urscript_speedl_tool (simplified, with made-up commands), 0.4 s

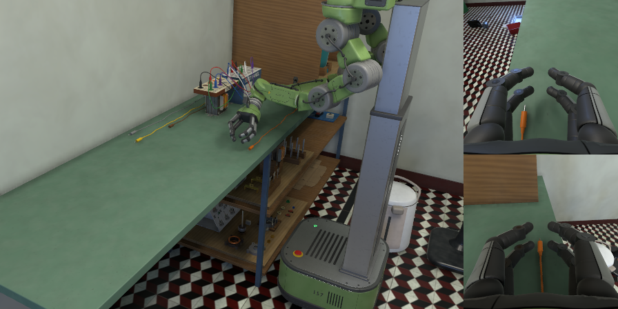R 365 680 2061, 47 29 83, 87 0 -49, 22, tips 18 -19 147, 18 19 147, -18 19 147, -18 -19 146. L 45 676 1530, -39 53 -76, -88 5 48, 22, tips 18 19 146, 18 -19 147, -18 -19 146, -18 19 146. Base. Camera 742, 1 44 90, 100 -3 0

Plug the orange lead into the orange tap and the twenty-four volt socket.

right: speedl(in_tool([-0.007, 0.000, 0.002, 0.01, 0.01, -0.01]), a=5)
right: rq_move(209)
right: set_thumb([0.000, 0.000, 0.000])
right: set_index([0.000, 0.000, 0.000])
right: set_middle([0.000, 0.000, 0.000])
right: set_ring([0.000, 0.000, 0.000])
left: speedl(in_tool([-0.001, 0.000, 0.002, -0.01, -0.01, 0.00]), a=5)
left: rq_move(210)
left: set_thumb([0.000, 0.000, 0.000])
left: set_index([0.000, 0.000, 0.000])
left: set_middle([0.000, 0.000, 0.000])
left: set_ring([0.000, 0.000, 0.000])
set_base([0.000, 0.000, 0.000])
